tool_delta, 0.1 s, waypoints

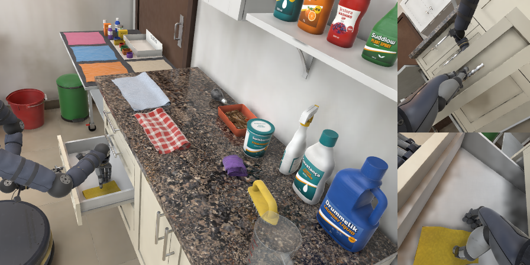R -352 1189 1205, 11 92 -39, -23 40 89, 64, tips 15 10 124, 20 88 125, 4 90 125, -13 83 121, -28 85 109. L -563 1226 1196, 63 70 33, -62 71 -32, 0, tips 65 -96 80, 23 -82 105, 5 -84 111, -13 -80 106, -36 -114 95. Base. Camera 1509, 7 56 82, 99 -12 0

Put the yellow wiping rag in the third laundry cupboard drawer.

R501502498494500501501t500500500i500503499m500498501r500499500l500500500 L500500500501500500500t500500500i500501500m500500500r501501499l500501501 B500500500
